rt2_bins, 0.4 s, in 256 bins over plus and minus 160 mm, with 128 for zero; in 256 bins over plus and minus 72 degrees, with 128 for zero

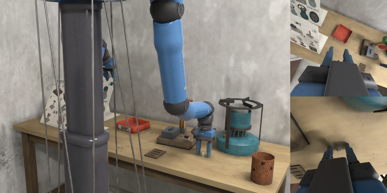R 474 -218 17, 0 0 -100, 1 -100 0, 42. L 421 302 344, 57 12 -82, 20 -98 0, 35. Base. Camera -949 -783 666, 82 52 -24, 54 -84 0

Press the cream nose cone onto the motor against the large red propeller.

0 128 128 125 128 128 128 140 128 128 128 128 128 128 161 128 128 128
